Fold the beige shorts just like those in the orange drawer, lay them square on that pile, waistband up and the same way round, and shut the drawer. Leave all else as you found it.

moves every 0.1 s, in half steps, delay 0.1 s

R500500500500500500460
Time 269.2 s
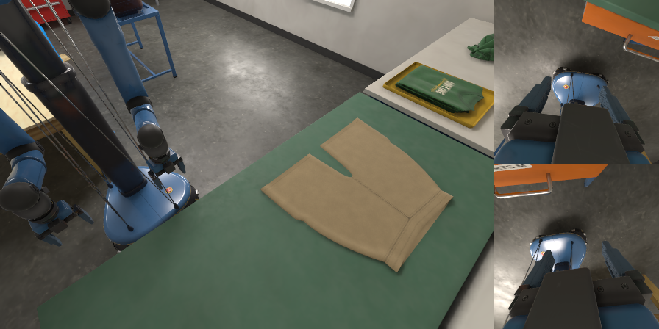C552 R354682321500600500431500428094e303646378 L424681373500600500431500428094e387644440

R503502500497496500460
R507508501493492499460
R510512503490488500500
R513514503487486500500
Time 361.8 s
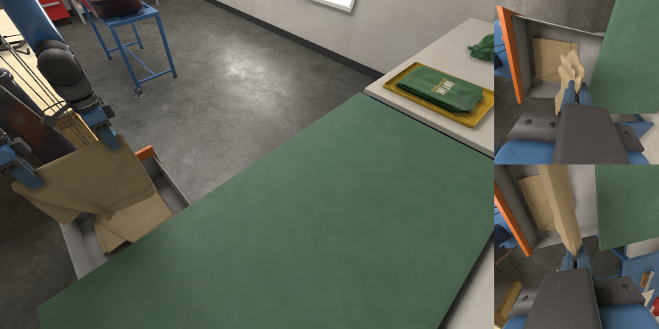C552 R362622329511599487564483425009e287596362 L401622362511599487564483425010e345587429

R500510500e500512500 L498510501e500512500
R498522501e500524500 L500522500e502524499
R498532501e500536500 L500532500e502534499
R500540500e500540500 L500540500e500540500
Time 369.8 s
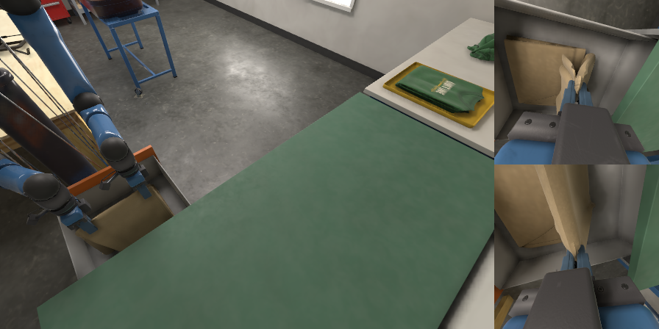C552 R363688326511599487564483425009e283645363 L401688360511599487564483425010e344635429

R477522523 L480522523
R479520522 L480522523
R482520522 L482522522
R480522520 L482522522
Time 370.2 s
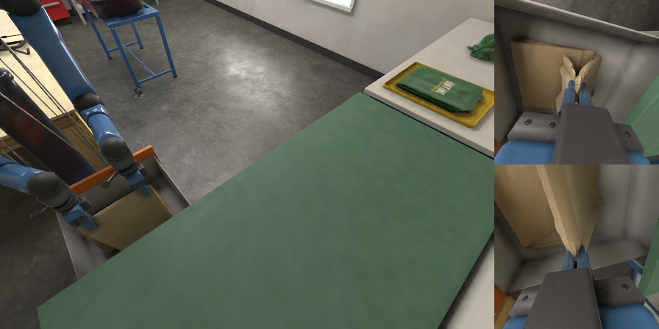C552 R358693331511599487564483425009e277646366 L396693364511599487564483425010e339639434

R482522519501500502500 L483520521501500502500
R482522519 L483520521
R485520517 L486520518
R485518517 L485520517
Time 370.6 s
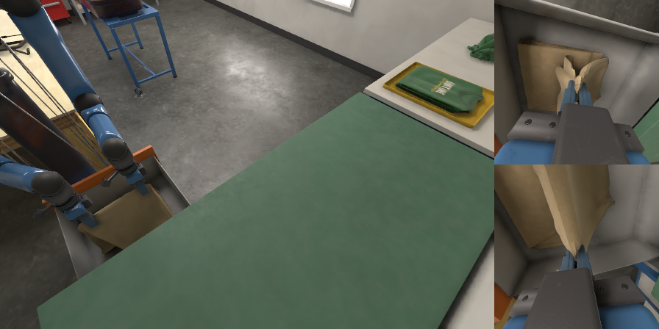C552 R355698335511599488564484425009e273647368 L393698369510599487564484425010e336641438

R484518515 L487516515503500500500
R487516513 L488516514
R492508506 L493510508
R497502502
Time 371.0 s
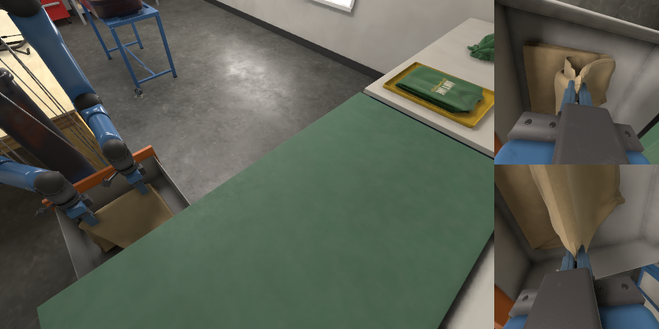C552 R352702338511599488564484425009e270648369 L390702371510599488564485425010e334642441

hold
hold
hold
hold
hold
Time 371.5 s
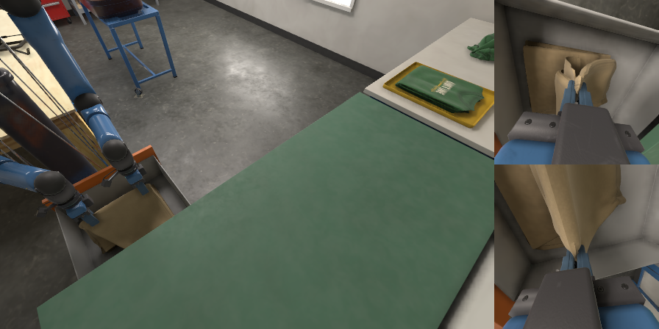C552 R352702338511599488564484425009e270648369 L390702371510599489564485425010e334642441

hold
R495506504501500502500 L495506507
R490514510 L490512513
R485518514 L488516514
R484518515501500502500 L488518514501500502500
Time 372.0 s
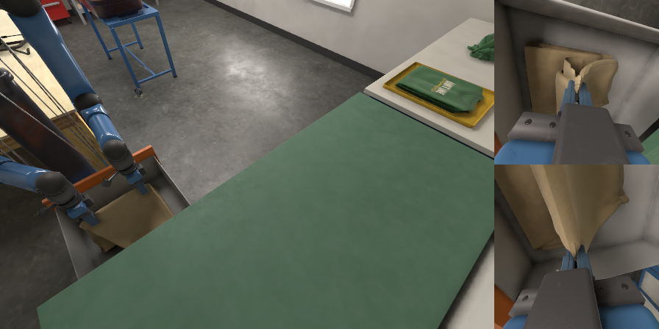C552 R351704339510599489564485425009e268648370 L389704373510599489564485425010e333643443

R485520517 L485520517
R487520515 L486522518
R485522517501500502500 L486522518501500502500
R484524518 L485522520
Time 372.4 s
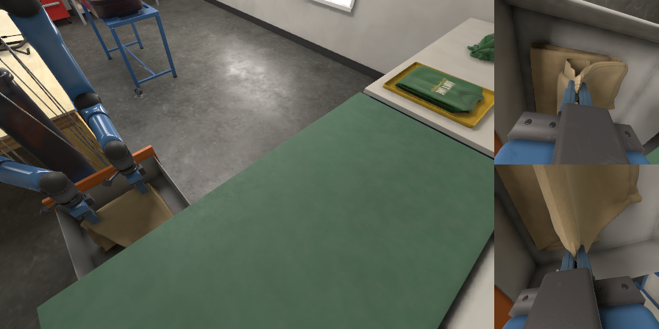C552 R348708343509599489564486425009e265648371 L386708376509599489564486424010e331644445

R484524518503500500500 L483524521503500500500
R481524518 L484524518503500500500
R481526518501500502500 L484526518502500503500
R482526519502500503500 L483528521502500503500
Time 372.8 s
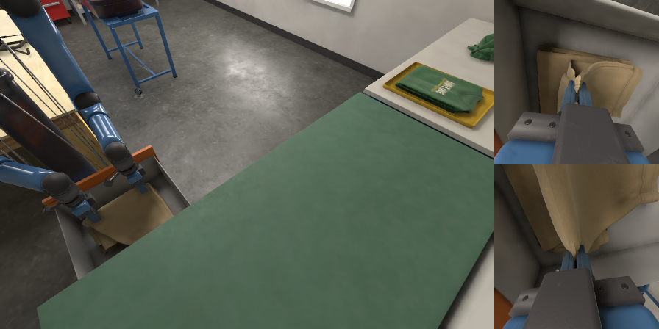C552 R344714347508599491564488425009e262648372 L382714380508599491564488424010e328645448

R484526518504500502500 L485526520504500502500
R484528518504500502500 L486526518
R484526518502500503500 L485526520502500503500
R484524518502500503500 L485524520502500503500
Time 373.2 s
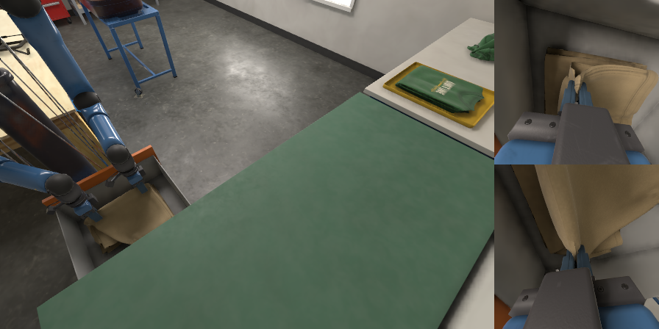C552 R340720351506600493565491424009e260648373 L378720384506600493564491424010e326646450

R484524518502500503500 L486522518504500502500
R485522517502502503500 L485522517504500502500
R485520517504502502500 L485520517
R484518515504500502500 L486520518502500503500
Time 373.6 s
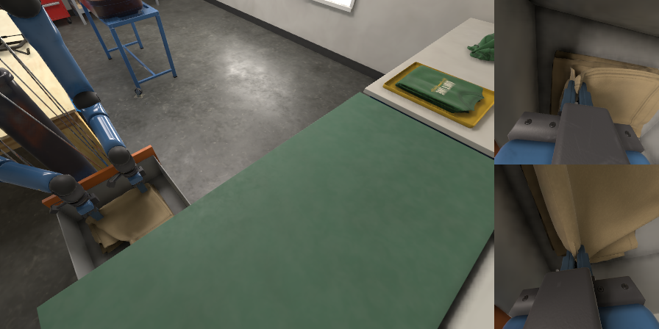C552 R337725354504600495564494424009e258648373 L375725388504600495565494424010e325646452

R484518515502500503500 L486518518
R487516513502500503500 L488514514504500502500
R493508508 L493508508
R497502502
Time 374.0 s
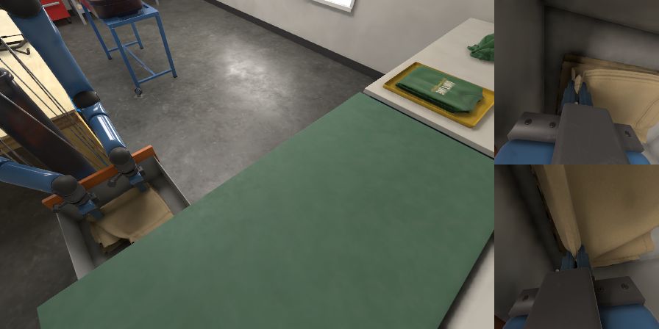C552 R334729357502600497565496424009e257648373 L372729391502600497565496424010e324647453

hold
hold
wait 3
R498500501501500502533 L500500503500500500532
R497502502502500503500 L498500504501500502500
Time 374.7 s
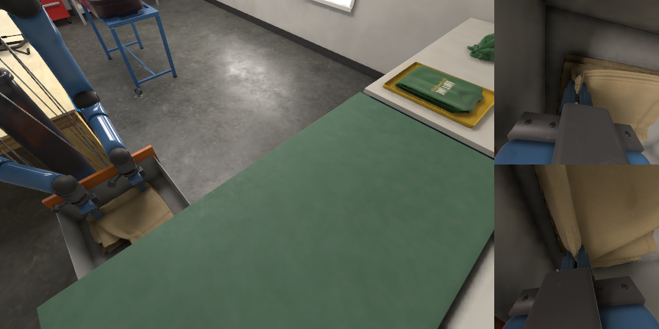C552 R334729357502600497565497424009e257648373 L372729391502600497565496424010e324647453

R495502507505500503500 L495500507505500503500
R493500508505500503500 L495500509507500505500
R493498508505500503500 L493500511507500505500
R493498508505500503500 L495498507505500503500
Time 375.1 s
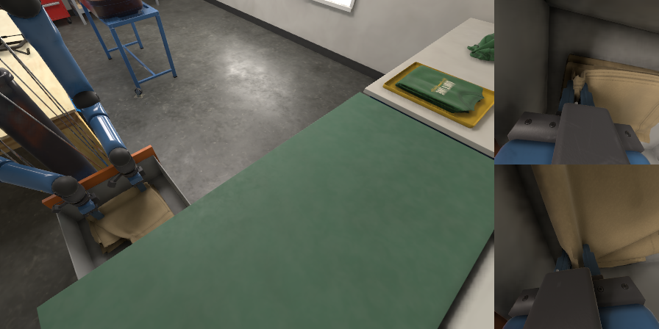C552 R333729359500600501565501424040e258648373 L371729393500600500565501424028e324647453

R495498507504500505500 L494498505505500503500
R495498507505500506500 L495498507507500505500
R493498508507500505500 L495498507505500506500
R495496507505500503500 L495494507504500505500
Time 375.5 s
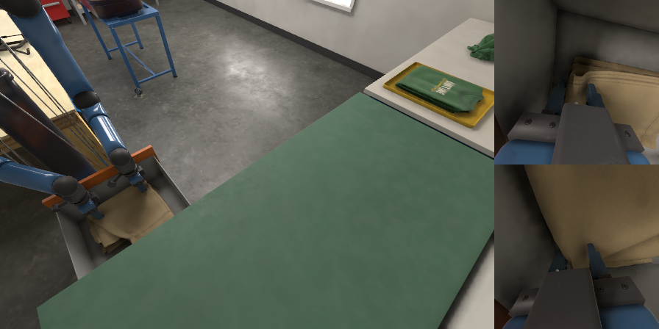C552 R332729360496600505565506424042e259648373 L370729394496600505565506424042e325646452

R497492505505500503500 L495492507505500503500
R497488505507500505500 L494490505507500505500
R497488505507500505500 L495488504507500505500
R497486505507500505500 L497486505507500505500
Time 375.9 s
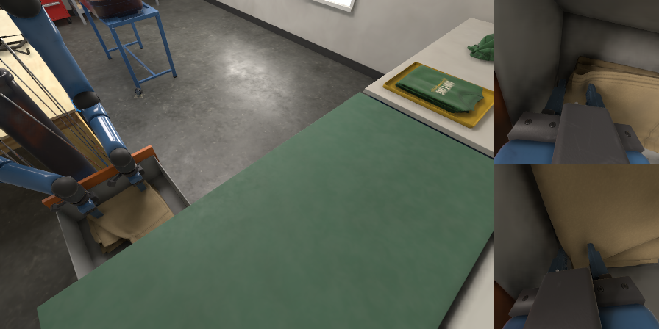C552 R331727362493599509564512424042e259648373 L369727396492599509565512424042e326646451

R495484504504500505500 L497484505505500503500
R497482502504500505500 L497482502504500505500
R497482505507500505500 L495480504505500506500
R497480505507500505500 L497478505507500505500
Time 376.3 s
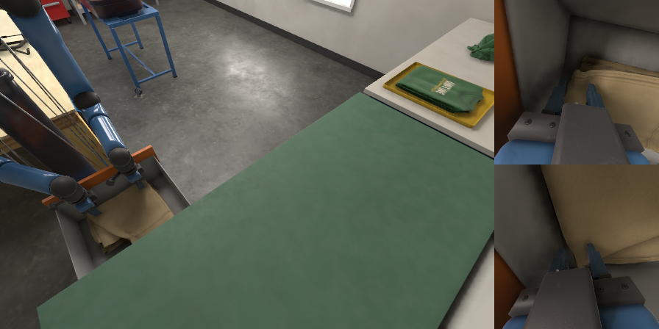C552 R330723362489599513564517425042e260648372 L368723396489599512564517425042e327646450

R497476502505500503500 L498478504505500503500
R500468500501500502500 L500470500
R502460499497500500500 L502460499499500498500
R502452496495500497500 L502452496496500495500
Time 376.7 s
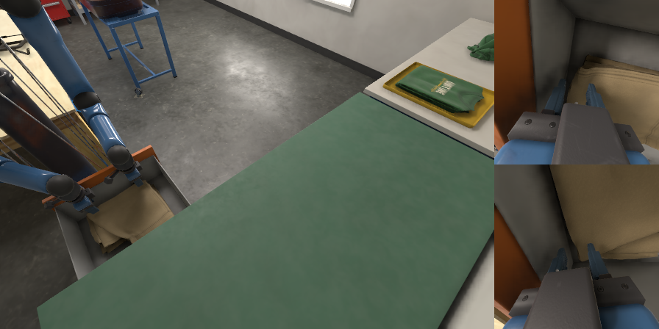C552 R330717363487598515564520425042e260648373 L368717397487598515564520425042e326646450

R503448495493500495500 L503446495493500495500
R507444492493500495500 L507442492493500495500
R508442491492500493500 L508442491492500493500
R510440490491500492500 L509440488491500492500
